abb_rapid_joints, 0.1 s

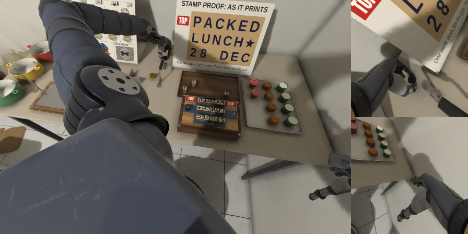R joints 52 45 -59 133 35 -98 69, 458 -146 110, 0 0 -100, 100 0 0, 96, tips 15 -12 123, 21 106 124, 4 106 125, -13 107 122, -28 104 102. L joints 48 93 -78 77 105 -24 -7, 435 671 16, 1 0 -100, -97 -26 0, 20, tips 15 -22 124, 15 -71 126, 7 -43 74, -10 -40 66, -21 -39 60. Torso joints 634. Base. Head 56 60. Camera 88 56 549, 28 41 -87, 83 -56 0
T_ROB_R: MoveAbsJ [51.9,44.9,-58.6,132.6,35.4,-97.7,68.7], vmax, fine, tool0;
T_ROB_R: g_MoveTo 96.0;
T_ROB_R: Set_thumb [14.9,-12.0,123.1];
T_ROB_R: Set_index [21.1,105.7,124.2];
T_ROB_R: Set_middle [3.9,106.3,125.3];
T_ROB_R: Set_ring [-12.5,106.7,121.6];
T_ROB_R: Set_little [-28.1,104.4,102.2];
T_ROB_L: MoveAbsJ [48.4,93.0,-78.3,77.1,104.6,-24.4,-7.2], vmax, fine, tool0;
T_ROB_L: g_MoveTo 19.9;
T_ROB_L: Set_thumb [15.5,-22.4,124.4];
T_ROB_L: Set_index [15.0,-71.3,125.5];
T_ROB_L: Set_middle [6.6,-43.3,73.9];
T_ROB_L: Set_ring [-9.8,-40.2,66.1];
T_ROB_L: Set_little [-21.5,-38.8,59.7];
Set_torso [634.4];
Set_base [0.0,0.0,0.0];
Set_head [56.0,60.0];

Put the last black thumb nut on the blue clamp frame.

T_ROB_R: MoveAbsJ [51.9,44.8,-58.7,132.5,35.4,-97.7,68.7], vmax, fine, tool0;
T_ROB_L: MoveAbsJ [48.2,92.7,-78.4,76.8,104.8,-24.0,-7.4], vmax, fine, tool0;
T_ROB_L: g_MoveTo 19.7;
T_ROB_L: Set_thumb [15.3,-22.4,124.4];
T_ROB_L: Set_index [14.9,-71.0,125.5];
T_ROB_L: Set_middle [6.5,-43.4,74.2];
T_ROB_L: Set_ring [-9.8,-40.3,65.6];
T_ROB_L: Set_little [-21.2,-38.7,59.7];
Set_base [-0.1,0.0,0.0];
Set_head [55.9,60.0];
